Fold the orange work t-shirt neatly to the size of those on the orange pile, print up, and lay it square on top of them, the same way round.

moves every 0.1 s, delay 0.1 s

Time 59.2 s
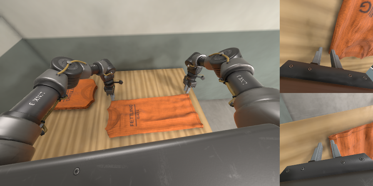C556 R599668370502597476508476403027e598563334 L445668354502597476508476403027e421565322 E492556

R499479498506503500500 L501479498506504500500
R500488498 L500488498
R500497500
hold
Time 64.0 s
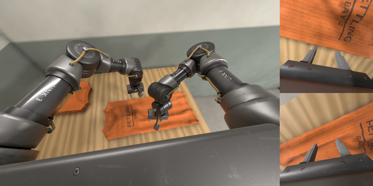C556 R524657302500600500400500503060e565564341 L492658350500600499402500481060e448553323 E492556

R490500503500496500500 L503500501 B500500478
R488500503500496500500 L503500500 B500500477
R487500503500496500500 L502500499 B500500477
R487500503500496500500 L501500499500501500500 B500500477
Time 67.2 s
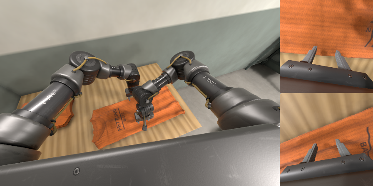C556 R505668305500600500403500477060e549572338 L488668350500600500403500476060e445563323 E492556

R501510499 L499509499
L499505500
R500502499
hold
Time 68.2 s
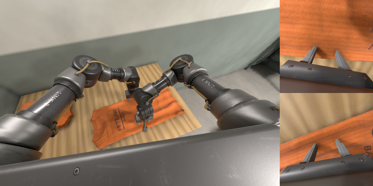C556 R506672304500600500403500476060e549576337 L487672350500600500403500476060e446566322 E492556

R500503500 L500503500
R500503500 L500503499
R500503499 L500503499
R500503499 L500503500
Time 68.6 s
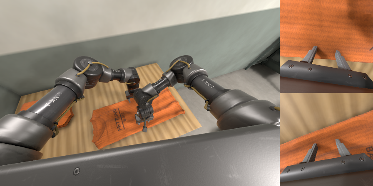C556 R506674304500600500403500476060e550577337 L487674350500600500403500476060e446567322 E492556

R500503500 L500503500
R500503500 L500503500
hold
hold
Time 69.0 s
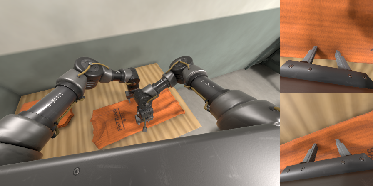C556 R506675305500600500403500476060e550578337 L487674350500600500403500476060e446568322 E492556

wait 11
R500502500 L500503500
R500503500
hold
hold
hold
R500502500500500500497 L500503500500500500497
hold
R500503500
R500503500500500500497 L500503500500500500497
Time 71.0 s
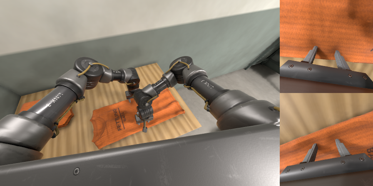C556 R506675305500600500403500476058e550578337 L487674350500600500403500476058e446568322 E492556

hold
R500503500500500500497 L499503500500500500497
hold
R500503500500500500497 L499503500500500500497
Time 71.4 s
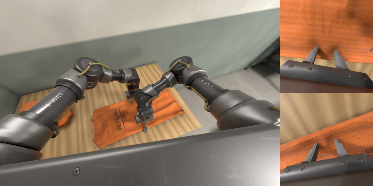C556 R505675305500600500403500476053e550578337 L487674350500600501403500476052e446568322 E492556

hold
R500502500499500500497 L500503500499500500497
hold
R501503500500500500497 L499503500500500500497
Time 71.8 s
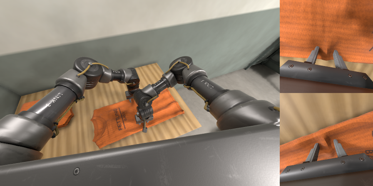C556 R505674305500600500403500476048e550578337 L487674350500600500403500476047e446568322 E492556

hold
R500503500500500500497 L499503500500500500497
hold
R500503500500500500497 L500503500500500500497
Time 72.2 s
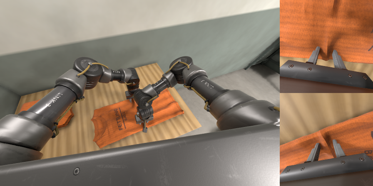C556 R506675305500600500403500476042e550578337 L487674350500600501403500476042e446568322 E492556

hold
R500503500499500500497 L499503500500500500497
hold
R500502500500500500497 L500503500499500500497
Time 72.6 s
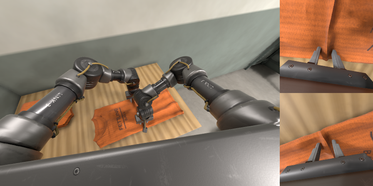C556 R505675305500600500403500476038e550578337 L487674350500600501403500476037e446568322 E492556

hold
R500503500500500499497 L499504500500500500497
L499503500
R501503500500501500497 L499503500500500500497
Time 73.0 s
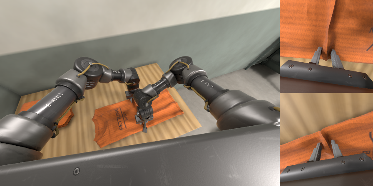C556 R505675305500600500403500476033e549578337 L487675350500600500403500476032e446568322 E492556

hold
R501503500499500500497 L500503500500500501497
hold
R500503500500500500497 L500504500500500500497
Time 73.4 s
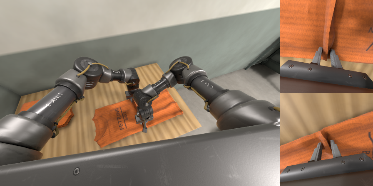C556 R506675304500600500403500476028e550578337 L487674350500600501403500476028e446568322 E492556

hold
R500503500500500500497 L499503500499500500497
hold
R500503501499500500497 L499503500500500500497
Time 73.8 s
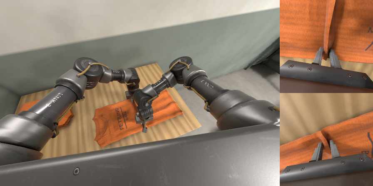C556 R506675305500600500403500476024e549578337 L487674350500600500403500476023e446568322 E492556

hold
R500503500500500500497 L499504500500500500497
hold
R500503500500500500497 L500503500499500500497
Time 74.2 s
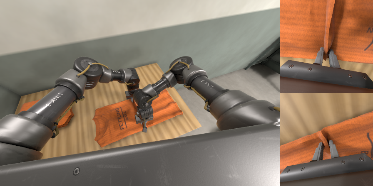C556 R505675305500600500403500476021e550578337 L487674350500600501403500476019e446568322 E492556

hold
R501503501500500500497 L500503501500500500497
hold
R500503500500500500497 L499504500500500500497
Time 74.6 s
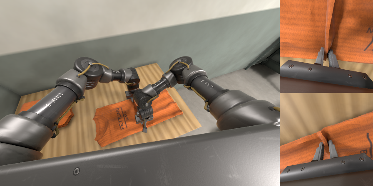C556 R505675304500600500403500476017e550578337 L487674350500600500403500476015e446568322 E492556

hold
R500503500500500500497 L500503500
L500503501500500500497
R500503500499500500497
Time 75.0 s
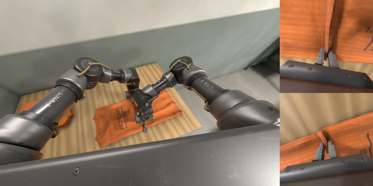C556 R505675305500600500403500476014e549578337 L487674350500600500403500476014e446568322 E492556

hold
R500502501500501500497
hold
R500503500
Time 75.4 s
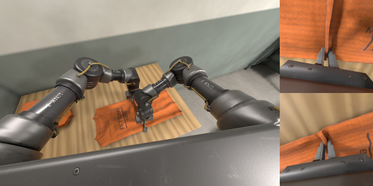C556 R505674305500600500403500476011e550578337 L487674350500600500403500476013e446568322 E492556

hold
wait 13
R500503500500500500495 L499503500500500500494
R500503500500500500495 L499503500500500500494
R500503500499500500495 L500503501500500500495
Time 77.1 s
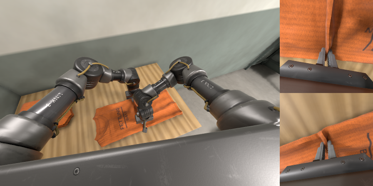C556 R505675305500600501403500476009e550578337 L487674350500600501403500476008e446568322 E492556

L500502501
R500500500 L499499500
R499496500 L499496500
R498491500 L498491500499500499500
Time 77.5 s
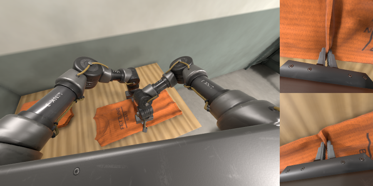C556 R505674304500600500403500476008e550578337 L487674350500600501403500476008e446568322 E492556

R497486499 L497485500
R496482498 L495481499
R495478497 L494478498
R494475497 L492476498
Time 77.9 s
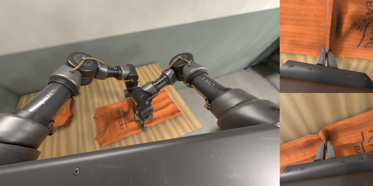C556 R504668304500600500403499476008e548574338 L485667350501600500403501476008e442564323 E492556

R493473498e486471504 L492473498
R492472497e481464503 L491472497
R491472496e483466502 L491472497
R490472496 L489473497
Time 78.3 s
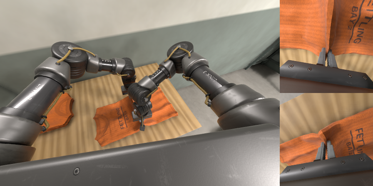C556 R501656302500600500403500476008e543563339 L482656348501600500403501476008e436555325 E492556

R490472497 L489472497
R490473497e484466498 L489472497
R489473496e482461495 L489473497
R488473496 L488473496
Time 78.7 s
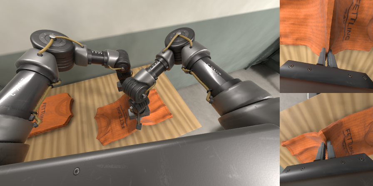C556 R497645301500600500403500476008e537550339 L477644347501600500403501476008e429546325 E492556

R487473495 L487473496
R488473495 L487473496
R488473496 L487474497
R486473496 L486474496
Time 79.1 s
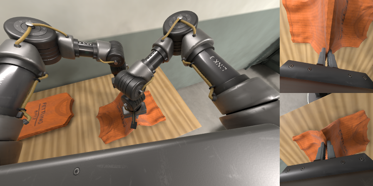C556 R492633300500600500403500476008e532539337 L472633346501600500403501476008e423538324 E492556

R484474495 L485473495e487478494
R484474494 L484473495e486477493
R484474494 L483474495
R483474495 L483475495
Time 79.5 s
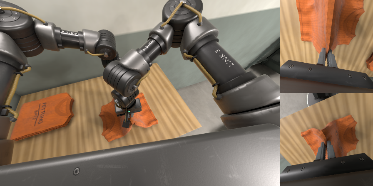C556 R485622298500600500403500476008e528529334 L466622344501600500403501476008e416529321 E492556

R483475495 L483475495
R482475494 L482475495
R481476493 L482476494
R482478494 L482477494
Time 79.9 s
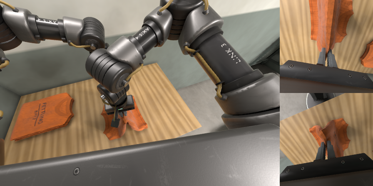C556 R478612295500600500403500476008e524521330 L458612342501600500403501476008e408521317 E492556

R484481495e491477486 L484480495
R486484496e492474484 L487484496
R488486497e493481487 L489486497
R491489497e495490492 L491490497e495488493
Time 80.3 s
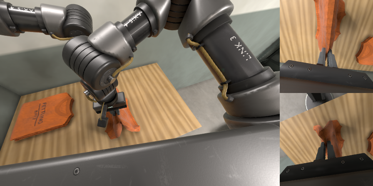C556 R471603294500600500403500476008e519510323 L452603340501600500403501476008e400515312 E492556

R494492498 L494493498e498488494
R497496499 L497496499e500492496
hold
hold
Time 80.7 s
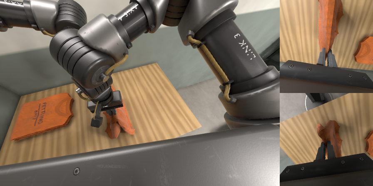C556 R469601293500600500403500476008e519509322 L450601339501600500403500476008e399511311 E492556

hold
hold
hold
hold
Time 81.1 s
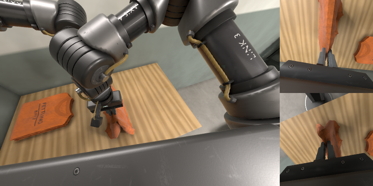C556 R469601293500600500403500476008e519509322 L450601339501600500403500476008e399511310 E492556

R501497500e500497500 L500497500e501497501
R501491500e500490500 L500491500e501491501
R500483499e499483500 L500483500e501484500
R500477499e500478499 L501477499e501478500
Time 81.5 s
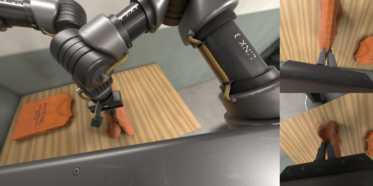C556 R469601293500600500403500476008e519509322 L450601339500600500403500476008e399511310 E492556

R500472499e501474499 L500471499e501474499
R500473499e501474499 L500472499e501475499
R500476500e500477500 L500476500e501477500
R500478500e500478500 L500478500e501478500
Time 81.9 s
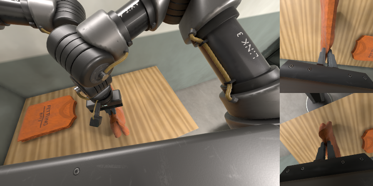C556 R469600293500600500403500476008e519509322 L450599339500600500403500476008e399511310 E492556

R500479500e500479500 L500479501e501479500
R501479500e500479500 L500479500e501479500
R501479500e500479500 L500479500e501479501
R500477500e500478500 L500477500e501478500
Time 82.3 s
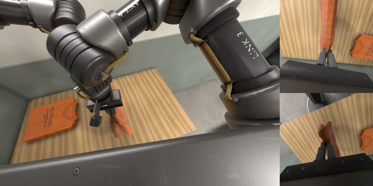C556 R469600293500600500403500476008e519509321 L450600339501600500403500476008e399511310 E492556

R500479499e499479500 L500479500e501480501
R500485499e498483501 L500485500e501482502
R501493500e498491501 L500493500e501490502
Le501497501
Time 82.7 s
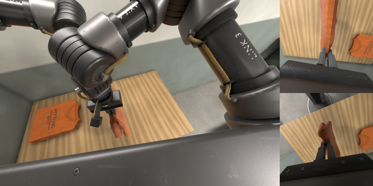C556 R469602293500600500403500476008e518509322 L450601340500600500403500476008e399511311 E492556

hold
R500499500
hold
hold
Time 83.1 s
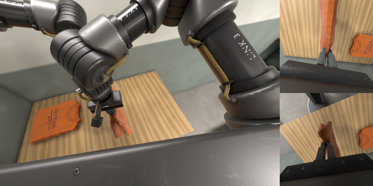C556 R469602293500600500403500476008e519509322 L450601339501600500403500476008e399511310 E492556

R500499499
hold
hold
hold
hold
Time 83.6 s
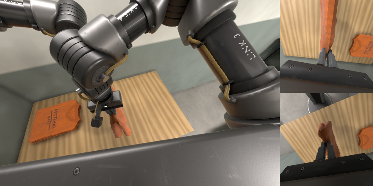C556 R469601293500600500403500476008e519509322 L450601339501600500403500476008e399511310 E492556

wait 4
R504499502500498500500 L502499500500499501500
R507499504500497499500 L503499501500497501500
R512499506500495500500 L505499503500495501500
R516500508500494500500 L506500503500494500500
